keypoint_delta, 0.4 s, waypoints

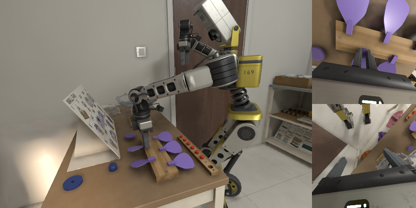R 178 29 976, 0 100 0, -39 0 -92, 110. L -61 331 564, 5 100 2, 30 1 -95, 13. Base. Camera 371, -2 28 96, 100 6 0

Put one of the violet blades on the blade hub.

R500500500 L491431537494501509503501485 B500500500
